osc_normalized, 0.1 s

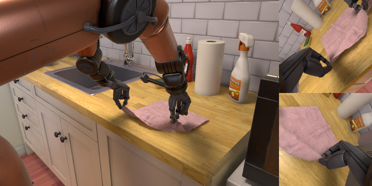R 621 36 40, -23 -6 -97, 94 25 -24, 0, tips 13 33 104, 14 46 104, 6 38 53, -8 36 47. L 534 219 45, 0 0 -100, -98 -18 0, 0, tips 13 -33 103, 14 -46 103, 6 -37 55, -9 -35 48. Camera 179 -418 385, 52 77 -37, 82 -57 -2

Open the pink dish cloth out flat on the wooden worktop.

[0.028, 0.014, -0.025, 0.000, 0.000, 0.000, 1.00, 0.000, 0.000, 0.000, 0.000, 0.000, 0.000, 0.000, 0.000, 0.000, 0.000, 0.000, 0.000, 0.011, 0.003, -0.021, 0.000, 0.000, 0.000, 1.00, 0.000, 0.000, 0.000, 0.000, 0.000, 0.000, 0.000, 0.000, 0.000, 0.000, 0.000, 0.000]
